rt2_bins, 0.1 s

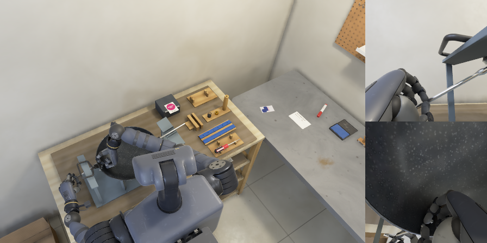R 550 121 178, 13 87 -47, -37 -40 -84, 1, tips 17 33 107, 20 53 107, 6 45 62, -10 43 56, -22 42 51. L 581 242 108, 71 -54 -44, -65 -29 -70, 0, tips 18 -39 105, 19 -53 107, 7 -45 63, -10 -43 56, -22 -41 51. Base. Camera -297 180 1478, 52 -33 -78, -51 -86 2

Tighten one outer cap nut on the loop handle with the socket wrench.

0 128 128 128 127 118 133 239 128 128 128 127 130 128 128 128 129 128 127 129 128 127 129 127 127 128 129 139 120 254 128 128 128 128 128 128 128 128 128 128 128 128 128 128 128 128 128 128
